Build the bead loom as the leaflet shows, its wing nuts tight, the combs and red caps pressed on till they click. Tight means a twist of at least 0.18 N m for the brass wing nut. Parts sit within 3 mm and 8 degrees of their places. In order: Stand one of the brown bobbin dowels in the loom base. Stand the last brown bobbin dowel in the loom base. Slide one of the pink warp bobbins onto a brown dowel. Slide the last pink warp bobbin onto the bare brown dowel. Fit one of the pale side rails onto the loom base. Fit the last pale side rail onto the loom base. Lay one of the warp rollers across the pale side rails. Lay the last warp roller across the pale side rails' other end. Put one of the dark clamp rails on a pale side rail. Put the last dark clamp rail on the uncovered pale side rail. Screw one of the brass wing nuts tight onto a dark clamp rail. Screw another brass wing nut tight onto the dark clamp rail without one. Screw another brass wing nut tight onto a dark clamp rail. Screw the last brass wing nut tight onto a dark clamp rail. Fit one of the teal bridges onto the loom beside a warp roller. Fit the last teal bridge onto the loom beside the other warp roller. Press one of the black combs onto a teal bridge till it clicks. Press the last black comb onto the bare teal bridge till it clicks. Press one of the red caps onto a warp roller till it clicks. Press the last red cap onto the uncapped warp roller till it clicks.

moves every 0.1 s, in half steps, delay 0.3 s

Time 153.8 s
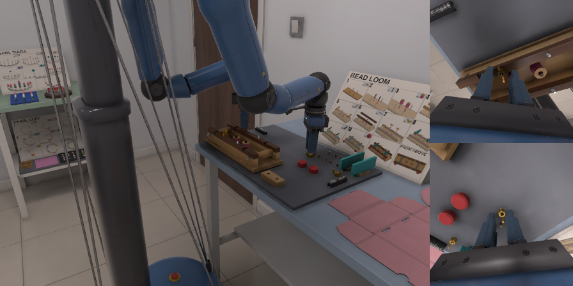C523 R581617511500600500506500600022e526551454 L525603538500600500500500400017e449560520

hold
hold
hold
L500500500500546500500
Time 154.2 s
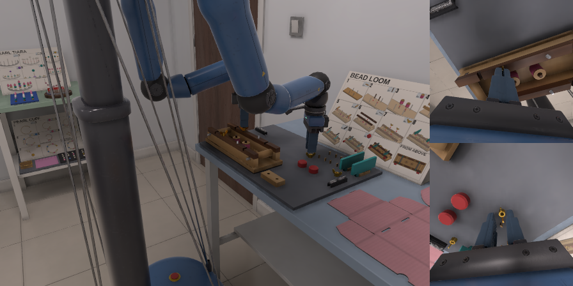C523 R581617511500600500506500600022e526551454 L525603538500600500500500400002e449560520

L500500500500592500500
L500500500500606500500
L500500500500608500500
L500500500500610500500
L500500500500610500500
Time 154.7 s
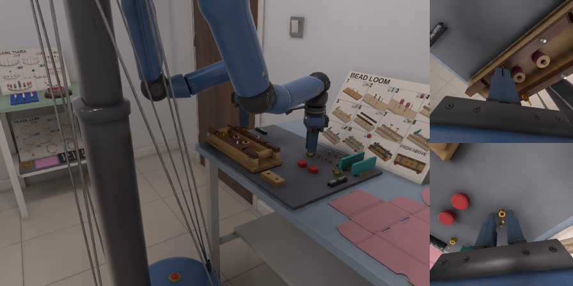C523 R581617511500600500506500600022e526551454 L525603538500600500457500410002e449560520

L500500500500608500500
L500500500500608500500
L500500500500610500500
L500500500500608500500
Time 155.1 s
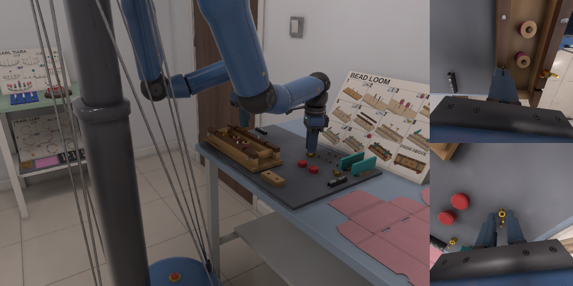C523 R581617511500600500506500600022e526551454 L525603539500600500402500481002e449560520

L500500500500608500500
L500500500500610500500
L500500500500608500500
L500500500500608500500
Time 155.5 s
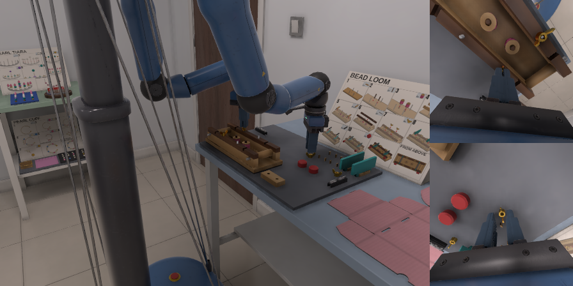C523 R581617511500600500506500600022e526551454 L525603538500600500420500560002e449560520

L500500500500608500500
L500500500500610500500
L500500500500610500500
L500500500502610499500
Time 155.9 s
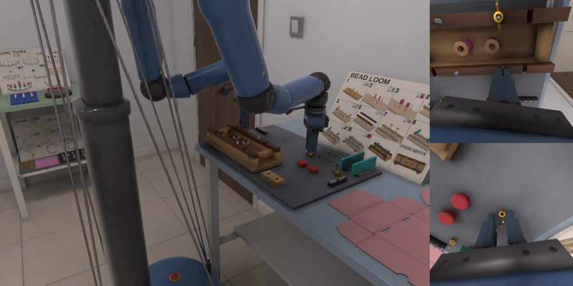C523 R581617511500600500506500600022e526551454 L525603538500600500491500600002e449560520

L500500500502608499500
L500500500500608500500
L500500500500610500500
L500500500500600500536
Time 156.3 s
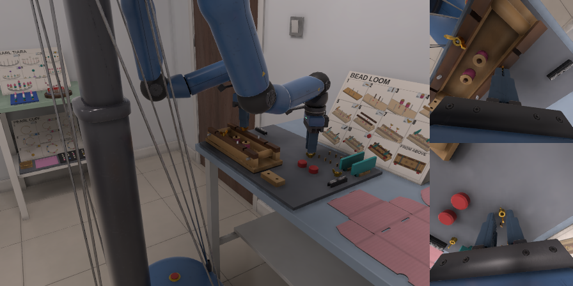C523 R581617511500600500506500600022e526551454 L525603538500600500567500574002e449560520

L500500500500562500500
hold
hold
L499500498502500499500
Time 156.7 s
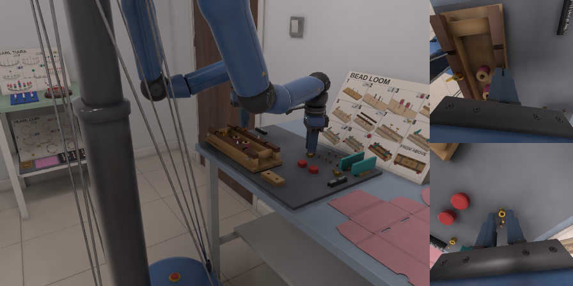C523 R581617511500600500506500600022e526551454 L525604538500600500599500514004e449560520

hold
L500500500500492500500
L500500500500454500500
L500498500500412500500
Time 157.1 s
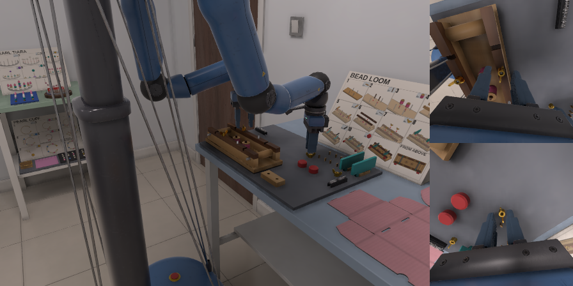C523 R581617511500600500506500600022e526551454 L525604538500600501599500513038e448560520

L500498500500394500500
L500500500500392500500
L500500500500392500500
L500500500499392498500
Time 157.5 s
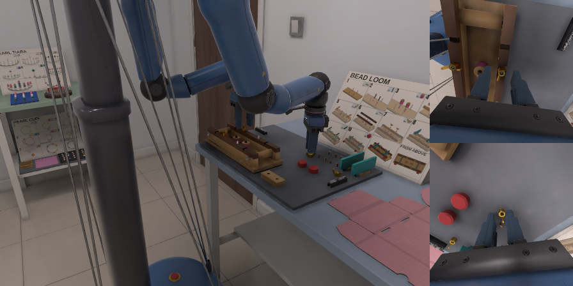C523 R581617511500600500506500600022e526551454 L525604538500600501577500564038e449560520

L500500500499392498500
L500500500498392501500
L500498500498392501500
L500498500500390500462
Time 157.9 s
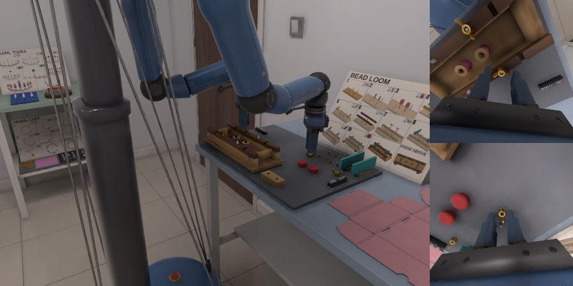C523 R581617511500600500506500600022e526551454 L525604538501600500515499599038e449560520

L500500500500392500500
L500500500500400500500
L498500501500438500500
hold
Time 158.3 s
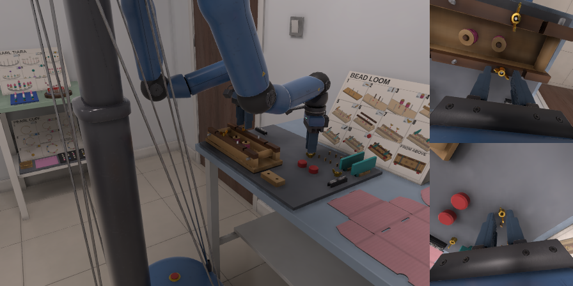C523 R581617511500600500506500600022e526551454 L525604538500600500430500571038e449560520

L499500498500496500500
L500500500500500500500
hold
hold
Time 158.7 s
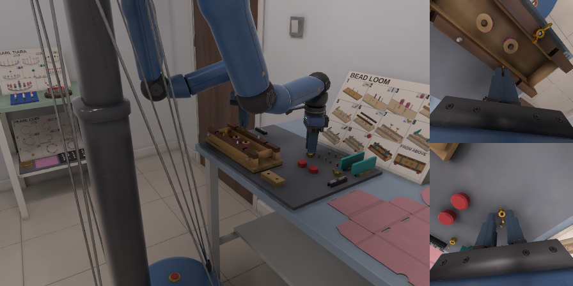C523 R581617511500600500506500600022e526551454 L525604539500600500413500549002e449560520

L499500498500542500500
L499500498500584500500
L499500498500598500500
L499500498500600500500
L499500498500598500500
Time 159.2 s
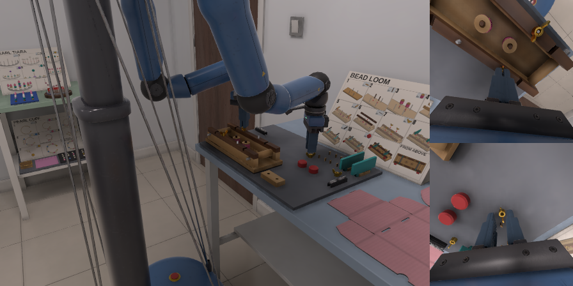C523 R581617511500600500506500600022e526551454 L525604539500600500420500560002e449560520

L499500498500598500500
L499500498500600500500
L499500498500598500500
L500500500500598500500
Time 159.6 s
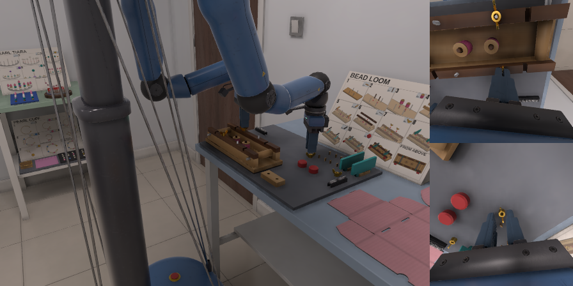C523 R581617511500600500506500600022e526551454 L525604539500600500482500598002e449560520

L500500500500598500500
L498500501500598500500
L498500501500600500500
L498500501500600500500
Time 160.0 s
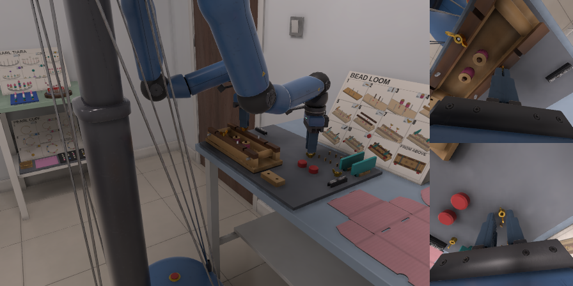C523 R581617511500600500506500600022e526551454 L525604538500600500563500578002e449560520

L500498500500598500500
L500500500500598500500
L500500500500600500500
L500500500500600500500
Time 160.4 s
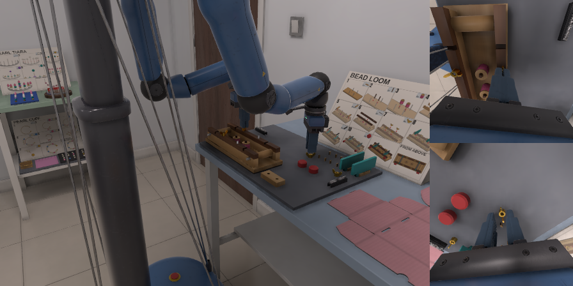C523 R581617511500600500506500600022e526551454 L525604538500600500597500523002e449560520

L500498500500592500500
L500498500500558500500
L500498500499522498500
hold
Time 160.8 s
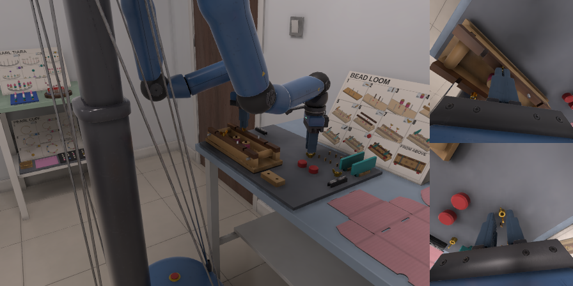C523 R581617511500600500506500600022e526551454 L525604538500600500587500450002e449560520

hold
hold
hold
hold
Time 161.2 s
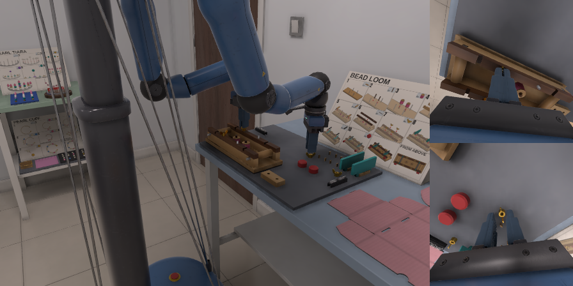C523 R581617511500600500506500600022e526551454 L525604538500600500572500430002e448560520

hold
hold
L500498500500510500500
L500498500500514500500
L500498500500512500500
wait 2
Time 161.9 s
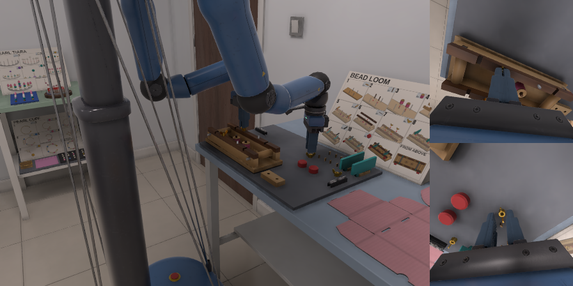C523 R581617511500600500506500600022e526551454 L525604538500600500569500427002e449560520

L500498500500502500536
L501498497500500500500
hold
L500496500
L500486509500498500500
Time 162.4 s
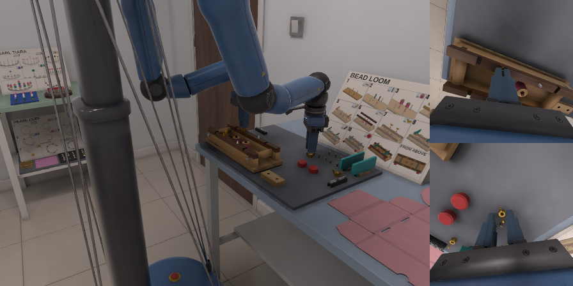C523 R581617511500600500506500600022e526551454 L525604538500600500568500426003e449560520

L501476520500490500497
L504478540500480500500
L504486558500472500500
L504490569500468500500
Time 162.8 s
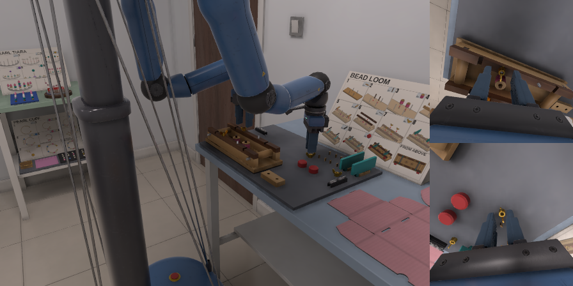C523 R581617511500600500506500600022e526551454 L525601540500600500569500427038e449560520

L505492575500466500500
L505496575501464502500
L504498573501464502500
L507498574502464499500
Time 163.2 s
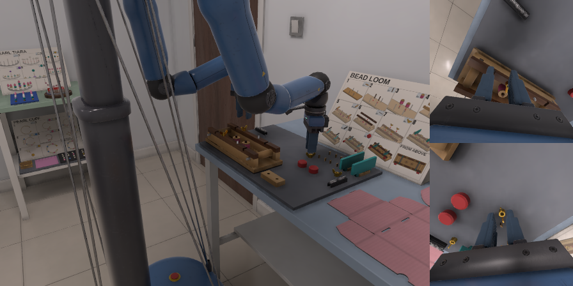C523 R581617511500600500506500600022e526551454 L526598553501600499583499444029e454559523

L507498574502464499500
L504496573500466500500
L504496573500466500500
L507498574503464501500
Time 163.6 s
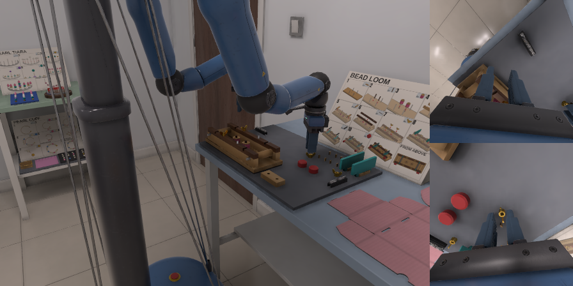C523 R581617511500600500506500600022e526551454 L528598570501600500595499469029e460558529

L507498574503464501500
L505498575500464500500
L504498573500466500500
L506498573502466499500
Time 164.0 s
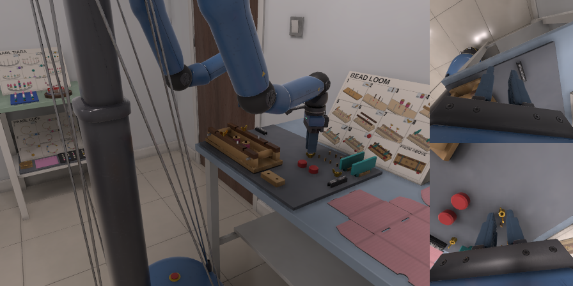C523 R581617511500600500506500600022e526551454 L529598588500600500600500500029e468554539

L507498574502464499500
L506500573500466500500
L505502566500468500500
L504508549503476501500
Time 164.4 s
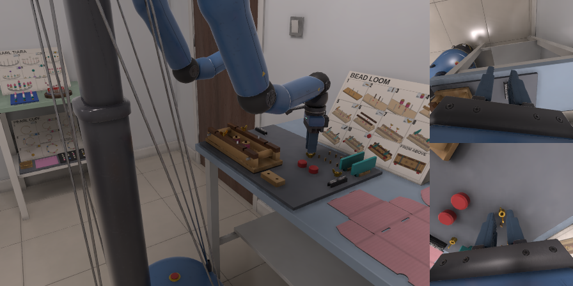C523 R581617511500600500506500600022e526551454 L530598603500600500597500523029e473551546

L501510535503484501500
L501506515502492499500
L500500504
hold
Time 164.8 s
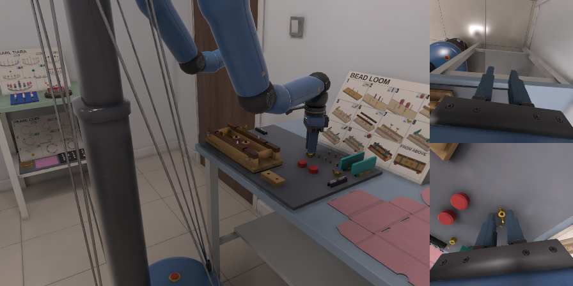C523 R581617511500600500506500600022e526551454 L532599616500600500590500543029e478545556

L500498500500500500500
R500500500
R500508500500502500500
R501516502 L499500498
R500518500500502500500
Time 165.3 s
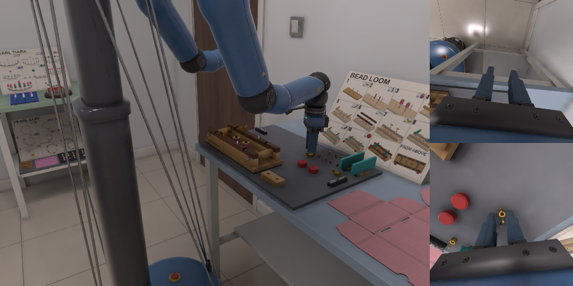C523 R581617511500600500506500600022e526551454 L532599617500600500589500546029e478544558

R500516500
hold
R499502498
R499500498500500500478
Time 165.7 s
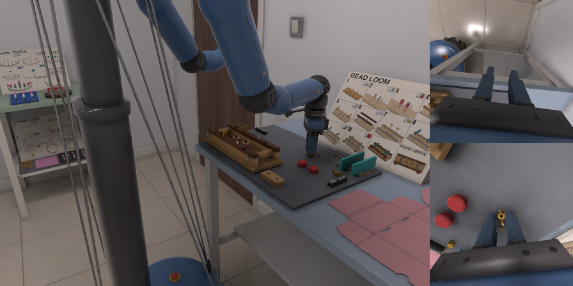C523 R581620511500600500508500600022e526551454 L532599617500600500589500546029e478544557

hold
hold
hold
hold
hold
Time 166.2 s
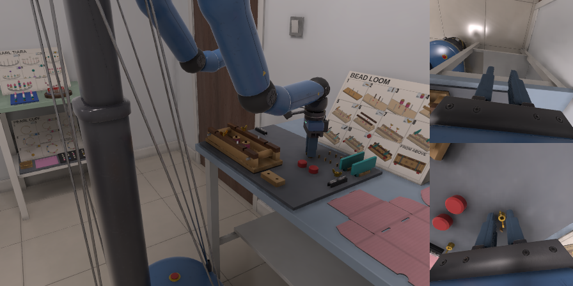C523 R581621511500600500508500600022e526551454 L532599617500600500589500546029e478544557

hold
hold
R500482500
R498462501
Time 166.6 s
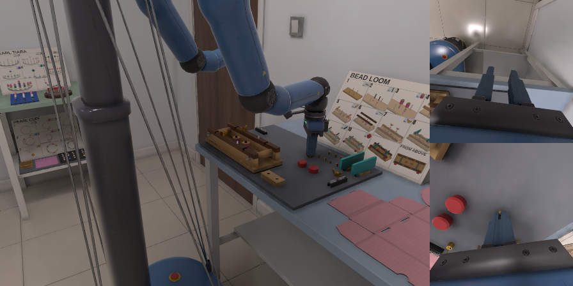C523 R582621511500600500508500600002e526551454 L532599617500600500589500546029e478544557

R494458501500496500500
R486462502500488500500
R471468505500478500500
R459474507500470500500
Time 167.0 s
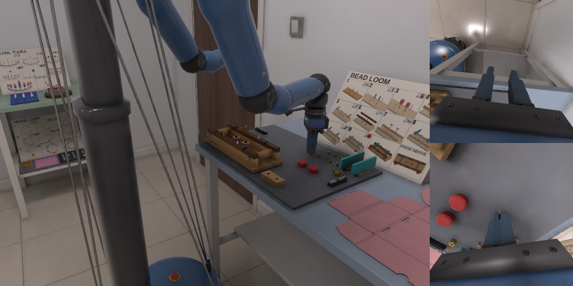C523 R581615511500600500507500600002e525552454 L532599617500600500589500546029e478544557

R452480507500468500500
R453480509500466500500
R453482509500464500500
R452484507500464500500
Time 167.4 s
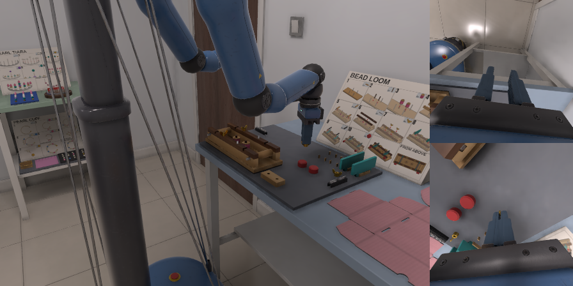C523 R574609512500600500489500599002e521554452 L532599617500600500589500546029e478544557

R452486507498466501500
R453486509498466501500
R453488509501464502500
R452488507501466502500
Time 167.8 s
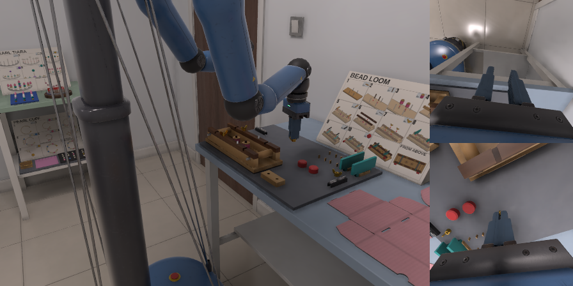C523 R565606514501600500466500594002e517555450 L532599617500600500589500546029e478544557

R452486507500466500500
R452488507500464500500
R452490507500464500500
R453490509500466500500
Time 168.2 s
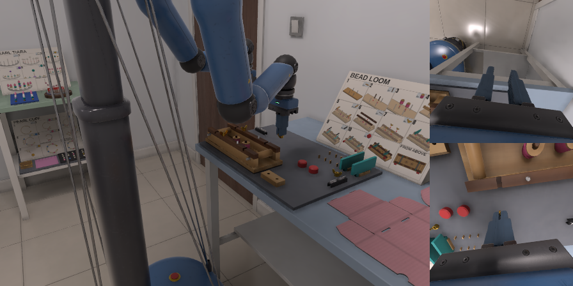C523 R555603516500600500442500582002e513556449 L532599617500600500589500546029e478544557

R455490508500468500500
R457494507499470503500
R467502505499476503500
R481508502500478500500
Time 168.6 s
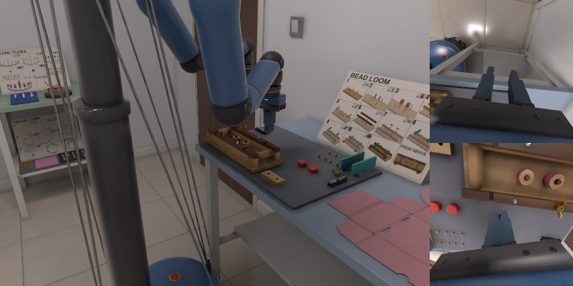C523 R544600518501600500422500563002e509557447 L532599617500600500589500546029e478544557

R492506502500448500500
R498502501500410500500
R500500500500394500500
R500498500500392500500
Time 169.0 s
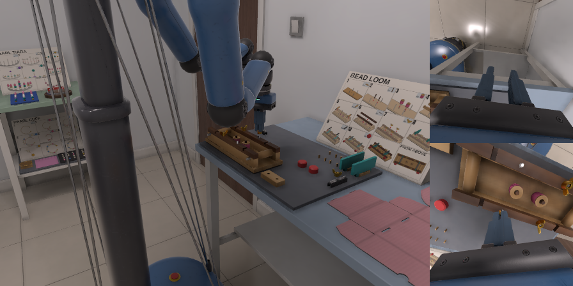C523 R537600519500600500411500546002e507557446 L532599617500600500589500546029e478544557

R500498500500392500500
R500498500500400500500
R500500500500438500500
hold
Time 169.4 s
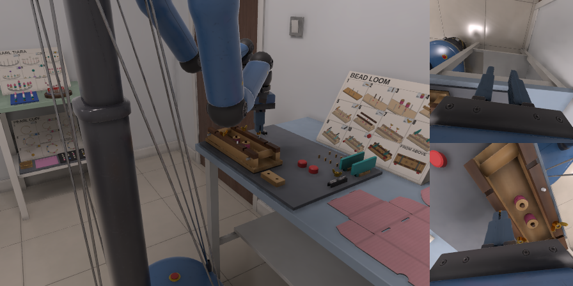C523 R537601519500600500404500473002e507557446 L532599617500600500589500546029e478544557

hold
R499498498500500500500
hold
R500502500
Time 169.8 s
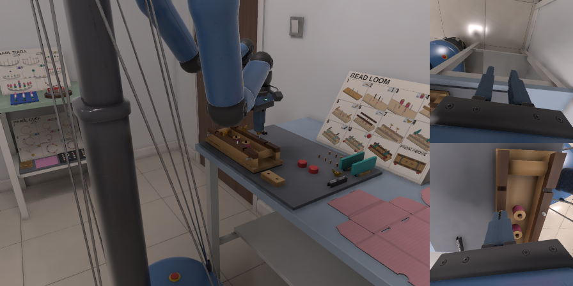C523 R537601519500600500428500431002e507557446 L532599617500600500589500546029e478544557

R500508500
R500514500
R500516500
R500514500
R499508498
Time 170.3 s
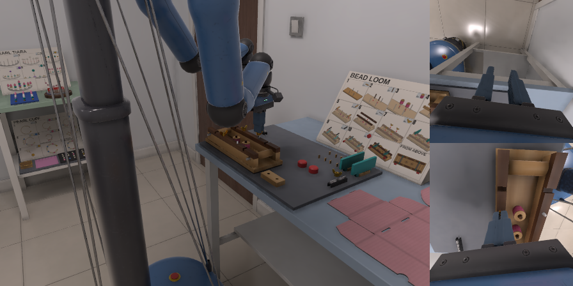C523 R537602519500600500428500431002e507557446 L532599617500600500589500546029e478544557

hold
R499504498500500500500
hold
R499504498500508500500
R499504498500544500500
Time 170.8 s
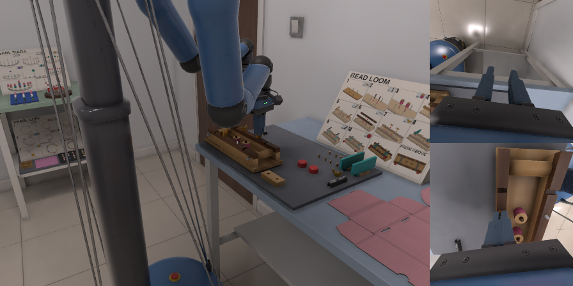C523 R537604519500600500427500431002e507557446 L532599617500600500589500546029e478544557

R499504498500584500500
R497504499500604500500
R497504499500606500500
R497504499501606502500
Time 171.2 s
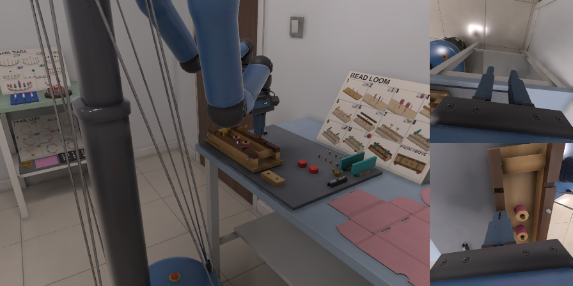C523 R537604519501600500409501458002e507558446 L531599617500600500589500546029e478544557

R497504499501606502500
R498504501500606500500
R500504500500608500500
R500502500500608500500
